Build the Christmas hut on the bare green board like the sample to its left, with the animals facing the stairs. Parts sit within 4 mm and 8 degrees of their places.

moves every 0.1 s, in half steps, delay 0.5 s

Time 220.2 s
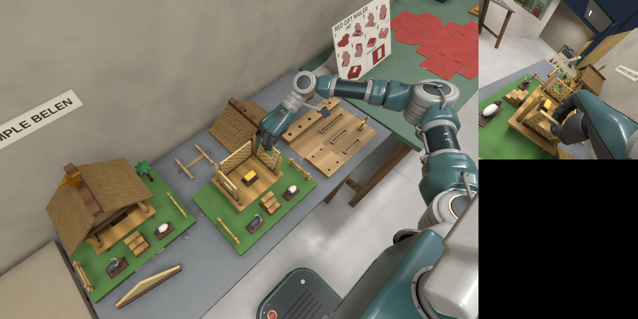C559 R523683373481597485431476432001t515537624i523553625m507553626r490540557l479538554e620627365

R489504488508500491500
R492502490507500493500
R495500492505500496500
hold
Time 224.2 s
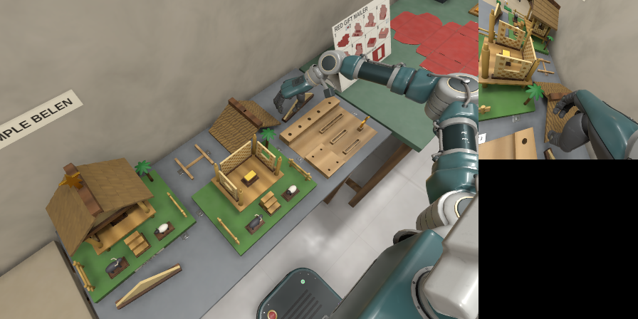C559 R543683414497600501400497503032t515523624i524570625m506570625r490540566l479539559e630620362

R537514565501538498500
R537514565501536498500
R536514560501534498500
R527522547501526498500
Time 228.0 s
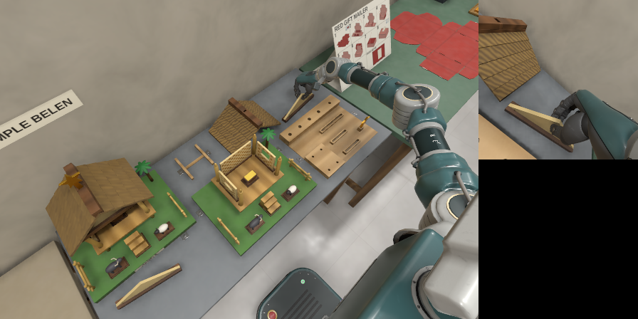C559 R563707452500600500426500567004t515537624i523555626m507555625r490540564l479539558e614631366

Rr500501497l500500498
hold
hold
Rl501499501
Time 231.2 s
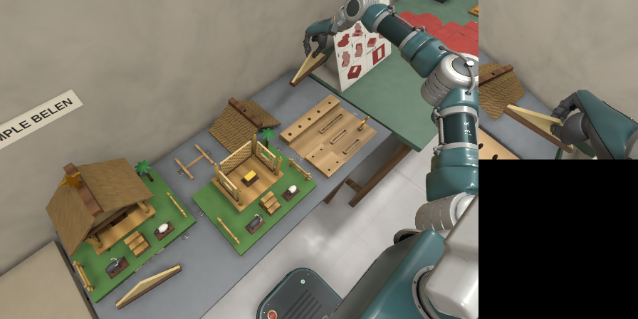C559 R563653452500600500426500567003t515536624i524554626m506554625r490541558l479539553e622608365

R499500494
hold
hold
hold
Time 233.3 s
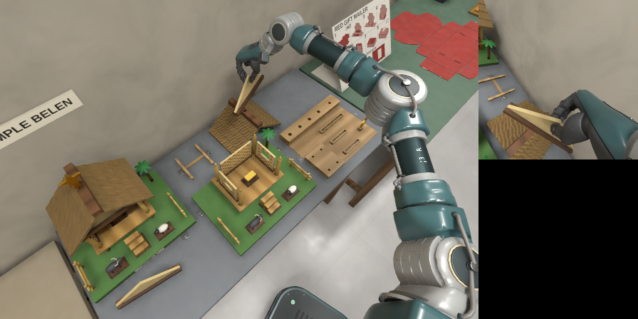C559 R506653421500600500411500545003t515536624i524554626m506555626r490541558l479539553e585608352

R498498477500504500500
R491496454500508500500
R485494422502514501500
R482492400500518500500
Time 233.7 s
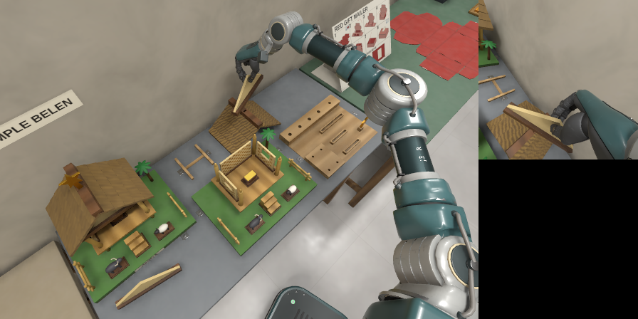C559 R505653421500600500411500545003t515536624i524554626m506555626r490541558l479539553e585608352

R479492386500520500500
R476494384500522500500e530492493
R474494383500524500500e518488494
R476494384497524501500
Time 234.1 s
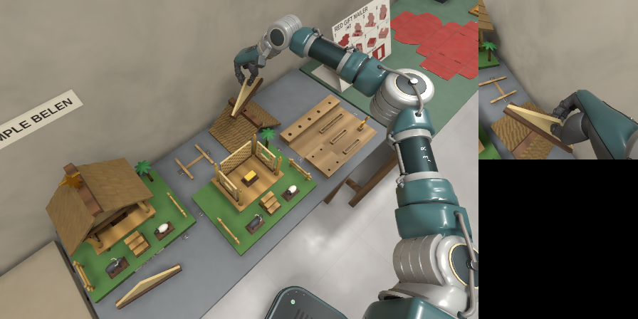C559 R504653415500600500413500549003t515536624i524554626m506555626r490541558l479539553e588607351

R479494393497522501500
R482498404498518499500
R486510428498514499500
R490524451500510500500
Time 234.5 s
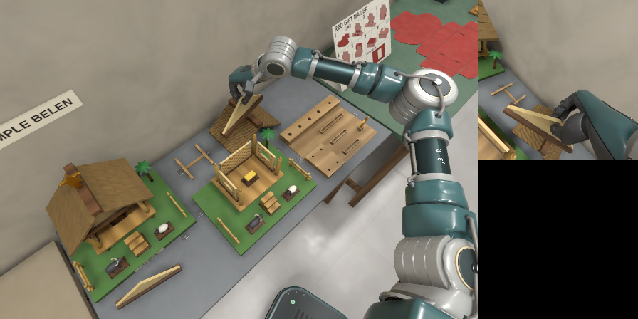C559 R500652392500600501421499561003t515536624i524554626m506555626r490541558l479539553e598606350

R496532476
R499528490
R502516497497500501500
hold
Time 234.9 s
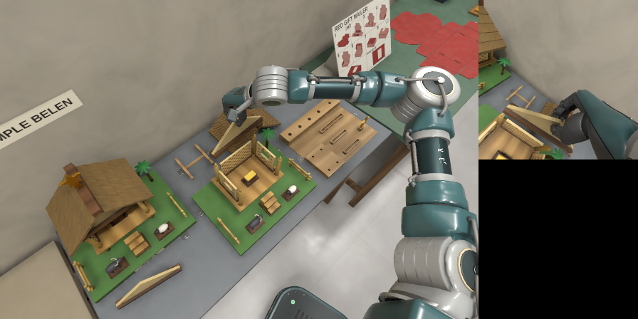C559 R496651371500600501430499572003t515536624i524554626m506555626r490541558l479539553e598605350

hold
hold
hold
hold
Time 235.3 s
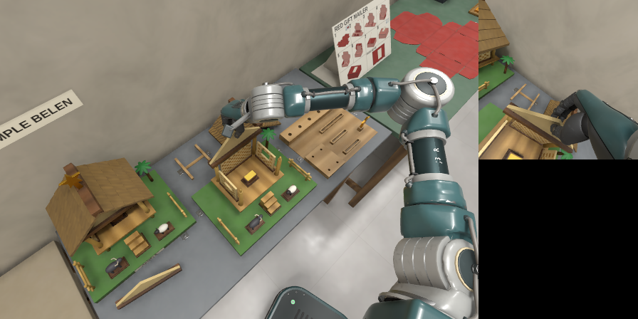C559 R495657367500600501433500574003t515536624i524554626m506555626r490541558l479539553e596606350

R500496500
hold
hold
R499498497
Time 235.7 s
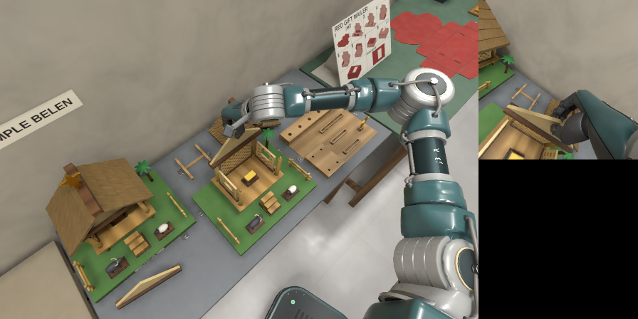C559 R495658367500600500433500574003t515536624i524554626m506555626r490541558l479539553e596606350

hold
R499500497503500499500
R502502497504500500500
R500506496506500501500
R502506497505500503500
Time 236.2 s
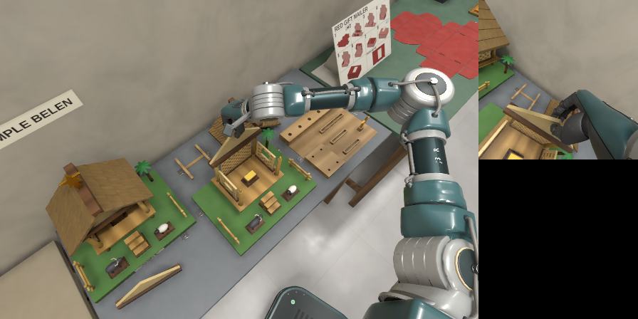C559 R495657368500600500433500574003t515536624i524554626m506555626r490541558l479539553e596606350

R502504497
R502504497
R500504496
R500506496
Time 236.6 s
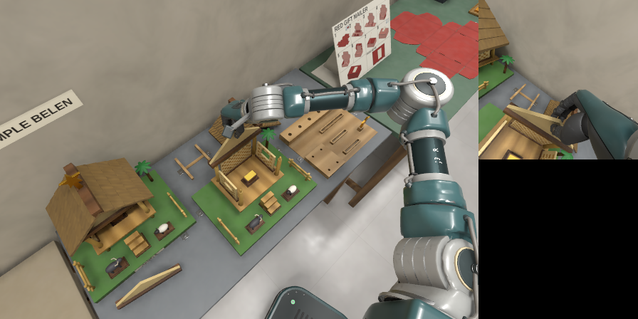C559 R495658368500600502433499574003t515536624i524554626m506555626r490541558l479539553e596606350

R500508496
R499508497
R499508497
R499508497
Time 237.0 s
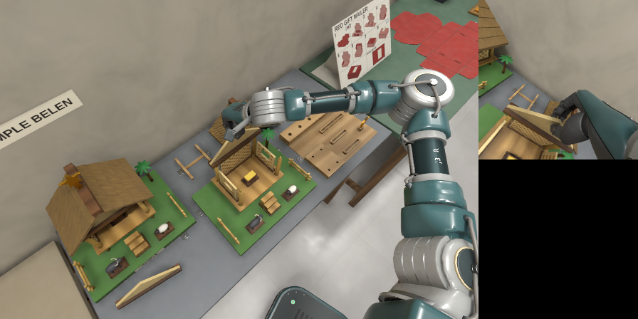C559 R495659368498600503433497574003t515536624i524554626m506555626r490541558l479539553e597607350

R502508497e496494500
R502506497e496494500
R499502497
R500502496
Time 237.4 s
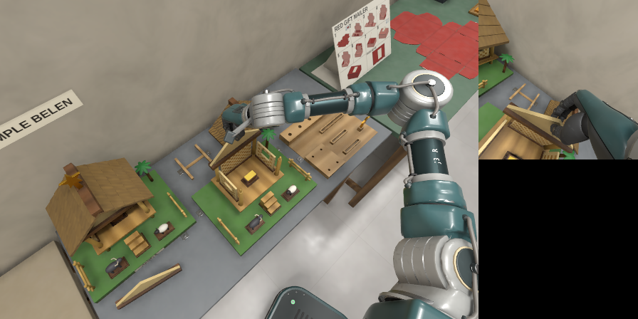C559 R495661368498600503433497574003t515536624i524554626m506554626r490541558l479539553e596607350

hold
hold
R501502498
Rt501512497i499494498m500494498l500499501
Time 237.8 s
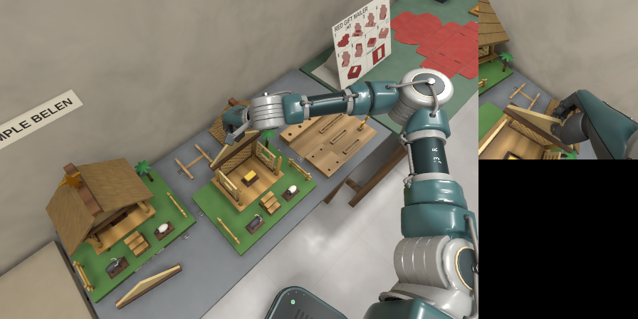C559 R495663368498600503433497574003t515536624i524554626m506554626r490541558l479539553e596606350

Rt500504499i500498499m500498499l500500501
R500500496t500499500i500501500m500501500l500501500
Rt500499500i500501500m500502500l500501500
Rt500498500i499502500m500502500
Rt500498500i500503500m500502500
R501494498t500495500i500507500m500507500r500500501l501500501
R501480498t500490500i500512500m500512500r500500503l500500503
R499460497t500490500i500512500m500512500r500499503l500500503
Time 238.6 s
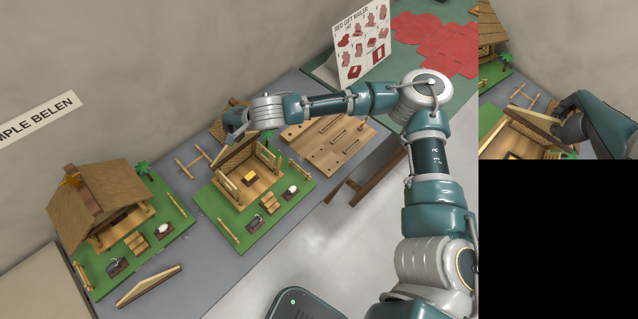C559 R495663368498600503433497574006t515535625i525555626m506555626r490541558l479539554e596607350

R499438494t500494500l500500503
R498428492i500503500r500500502l500501503
R492446483r500500502l501500502
R480476471l501500502
